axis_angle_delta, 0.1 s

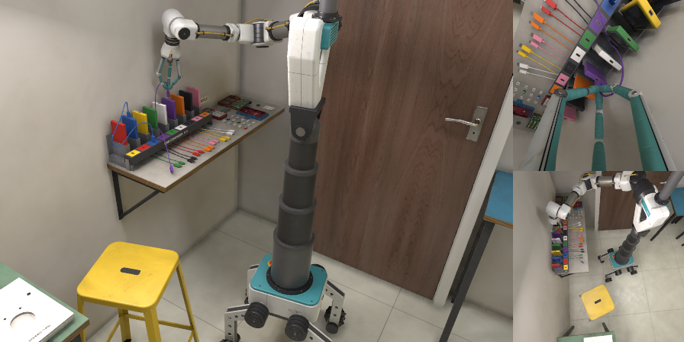R 660 -227 1058, 21 -10 -97, 97 -6 22, 0, tips 0 -4 201, 4 4 201, -6 5 201. Base. Camera -278 1327 1737, 27 -81 -52, -94 -34 4

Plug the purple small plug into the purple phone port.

position: 0.0 0.0 0.0; gripper: 3.9; thumb: 0.0 2.5 -1.1; index: -2.8 -1.8 -1.6; middle: 3.0 -1.9 -1.6
base: 0.0 0.0 0.0
